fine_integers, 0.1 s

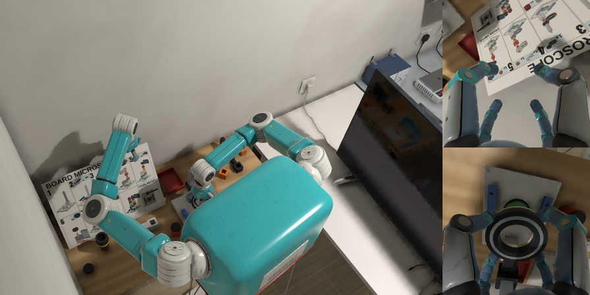R 324 -58 877, -2 0 -100, 67 74 -1, 74, tips 0 -43 123, 44 0 123, 0 44 123, -44 0 123. L 571 113 1087, 24 -8 -97, -9 99 -10, 67, tips 0 40 123, 40 0 123, 0 -40 123, -40 0 123. Base. Camera -352 557 2414, 43 -44 -79, -64 -77 8
32361,-5817,87698,-11198,-29219,157,7386,0,-4307,12282,4357,0,12277,0,4419,12271,-4372,0,12282,57132,11332,108680,-1460,28919,-1355,6705,0,4034,12298,4040,0,12314,0,-4011,12298,-4000,0,12287,0,0,0

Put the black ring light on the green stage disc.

32437,-5808,85270,-11210,-29206,134,5897,0,-1735,11610,643,0,10979,0,627,10979,-594,400,10998,57175,11327,108658,-1460,28922,-1354,6741,0,4056,12300,4072,0,12318,0,-4045,12302,-4031,0,12291,-22,-1,0
